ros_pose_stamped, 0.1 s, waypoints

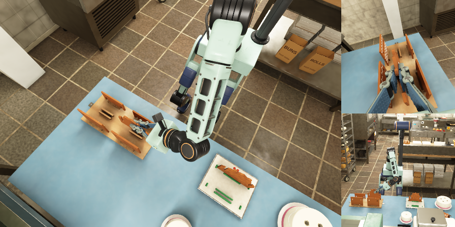R 579 -150 160, -4 -81 -58, -100 5 0, 6. Base. Camera 729 46 819, -36 -14 -92, -48 88 5
pose: {position: {x: 0.5789, y: -0.1498, z: 0.1596}, orientation: {x: 0.611, y: -0.646, z: 0.316, w: 0.332}}
gripper: {position: 0.0059}
base: {forward: 0.0000, left: 0.0000, turn_left: 0.000}

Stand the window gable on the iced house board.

pose: {position: {x: 0.5847, y: -0.1225, z: 0.2096}, orientation: {x: 0.695, y: -0.561, z: 0.344, w: 0.291}}
gripper: {position: 0.0001}
base: {forward: 0.0000, left: -0.0008, turn_left: 0.000}
